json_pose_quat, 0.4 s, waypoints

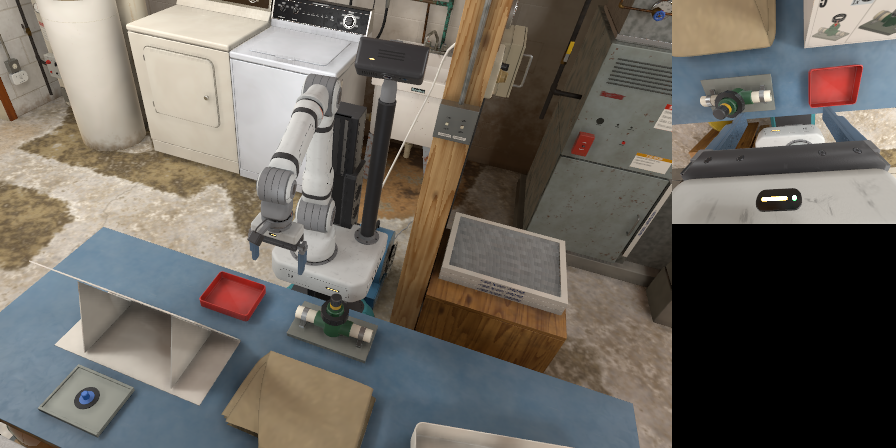R 427 46 236, 0 0 -100, 0 -100 0, 110. Base. Camera 1112 390 1013, -73 -22 -65, -34 94 7
{"arm": {"position": [0.427, 0.046, 0.236], "rotation": [0.000, 1.000, 0.000, 0.000], "gripper": 0.110}, "base": [0.000, 0.000, 0.000]}

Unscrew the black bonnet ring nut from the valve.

{"arm": {"position": [0.425, 0.058, 0.232], "rotation": [-0.002, 0.996, -0.092, 0.004], "gripper": 0.104}}
